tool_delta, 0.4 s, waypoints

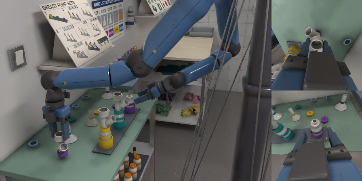R 1 573 1270, -85 48 21, 22 -3 97, 72. L -306 556 900, 0 100 0, -91 1 42, 46. Base. Camera 1485, -1 39 92, 100 2 0

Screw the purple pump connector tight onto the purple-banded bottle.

R494508501516461486500 L429490450500500497490 B500500500
